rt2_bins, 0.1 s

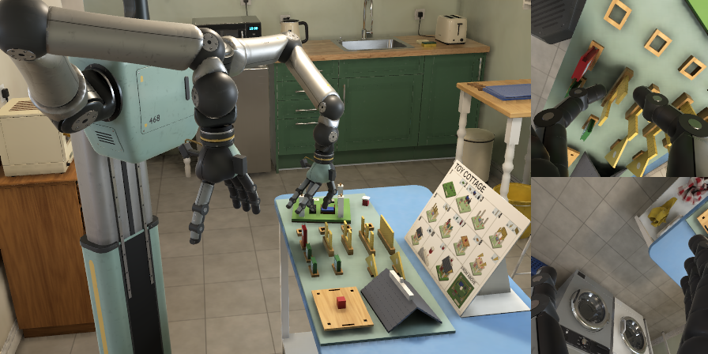R 496 -253 1242, 0 0 -100, 0 100 0, 126, tips 0 -75 145, 23 74 147, 0 74 147, -23 74 147. L 301 445 932, -4 -9 -100, 35 93 -10, 26, tips 0 23 145, 23 -102 130, 0 -21 146, -23 -102 130. Base. Camera 1114 -978 1722, -54 75 -39, 82 57 -3

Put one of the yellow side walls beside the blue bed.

0 128 128 128 128 128 128 0 128 128 128 128 128 128 128 128 128 128 128 128 142 118 126 126 128 103 202 128 128 128 128 128 128 128 128 128 128 128 128 128 128 128
